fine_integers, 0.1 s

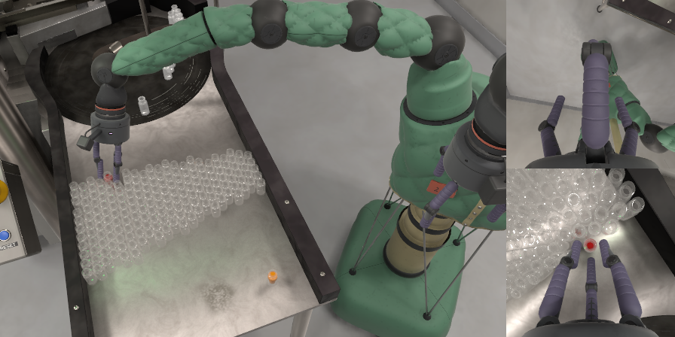R 510 -775 30, 46 7 -88, 56 -79 23, 33. L 487 -91 306, 0 0 -100, 0 -100 0, 102. Camera 938 -206 874, -55 -26 -80, -42 91 0
51004,-77468,2998,28013,9724,7276,3282,48730,-9052,30635,-31395,-4,31,10200

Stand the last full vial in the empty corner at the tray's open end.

50972,-77499,2965,27939,9727,7262,2180,48732,-9030,30637,-31402,0,14,10198
